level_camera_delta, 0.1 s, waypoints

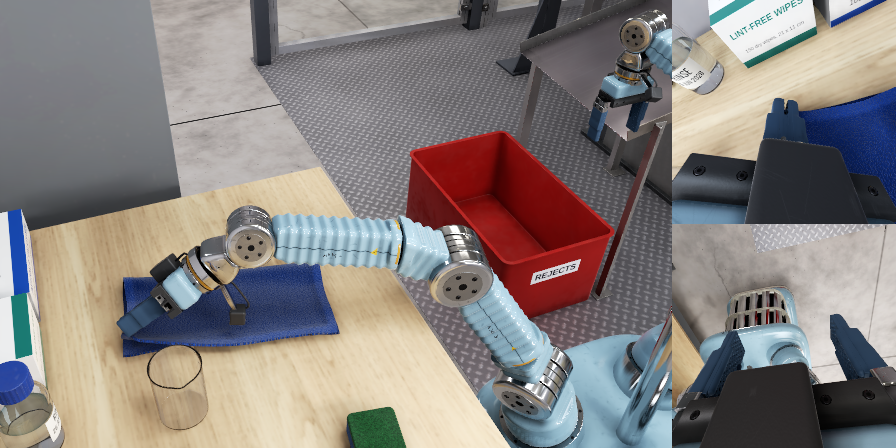R 612 799 1294, 0 100 0, 93 0 38, 94. L -290 772 696, -80 55 -26, 2 45 89, 2. Camera 1719, 1 64 77, 100 -1 0

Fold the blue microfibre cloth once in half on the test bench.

R501500500500500500500 L501500500500500500514
